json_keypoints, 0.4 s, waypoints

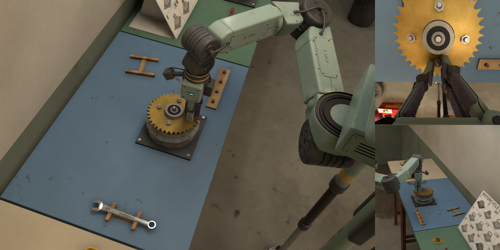R 576 -2 108, 0 0 -100, 16 -99 0, 13. Base. Camera 337 621 903, 23 -57 -79, -89 -46 8
{"arm": {"points": [576.2, -2.4, 227.7, 573.4, 14.0, 107.7, 578.7, -18.4, 107.7]}, "base": [0.0, 0.0, 0.000]}

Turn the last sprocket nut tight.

{"arm": {"points": [577.1, 2.1, 227.6, 586.0, 13.0, 107.5, 567.6, -8.9, 107.6]}, "base": [0.1, 0.0, 0.000]}
